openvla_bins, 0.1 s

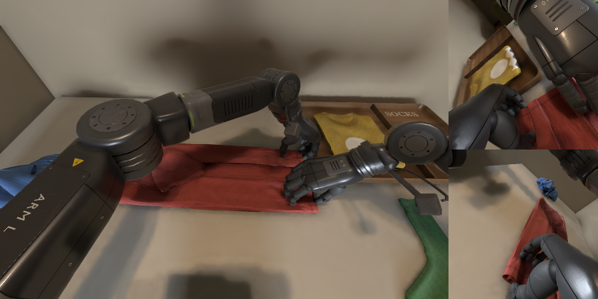R 193 118 452, -9 65 76, -100 -6 -6, 47, tips 15 16 124, 21 78 125, 4 78 125, -13 76 121, -28 78 109. L 198 14 543, -8 65 75, -100 -5 -6, 45, tips 15 -18 124, 21 -78 125, 4 -78 125, -13 -76 122, -28 -78 110. Base. Head 0 36. Camera 1211, 2 -65 -76

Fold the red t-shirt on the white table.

128 128 128 128 128 128 54 129 131 127 128 125 127 128 126 128 128 128 128 128 127 128 127 128 128 128 128 128 49 128 125 127 128 130 128 128 129 128 128 129 128 128 129 128 128 128 128 128 128
